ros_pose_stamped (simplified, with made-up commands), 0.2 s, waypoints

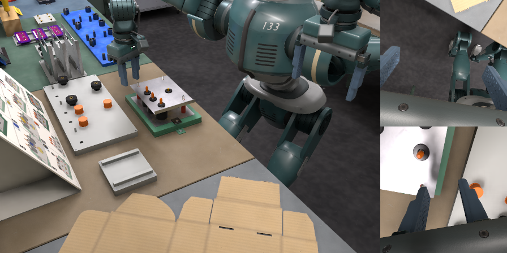R 398 -223 111, 0 1 -100, 99 17 0, 39. L 308 319 284, 0 0 -100, 0 -100 0, 110. Base. Camera 957 595 657, -57 -57 -60, -71 70 0
right_pose: {position: {x: 0.3982, y: -0.2227, z: 0.1114}, orientation: {x: -0.645, y: -0.764, z: -0.001, w: 0.002}}
right_gripper: {position: 0.0390}
left_pose: {position: {x: 0.3084, y: 0.3190, z: 0.2838}, orientation: {x: 1.000, y: 0.001, z: 0.001, w: 0.000}}
left_gripper: {position: 0.1100}
base: {forward: 0.0000, left: 0.0000, turn_left: 0.000}

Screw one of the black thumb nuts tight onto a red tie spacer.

right_pose: {position: {x: 0.4176, y: -0.2418, z: 0.1063}, orientation: {x: -0.597, y: -0.802, z: -0.003, w: -0.001}}
left_pose: {position: {x: 0.3085, y: 0.3192, z: 0.2835}, orientation: {x: 1.000, y: 0.001, z: 0.001, w: 0.000}}
base: {forward: 0.0001, left: 0.0000, turn_left: 0.000}
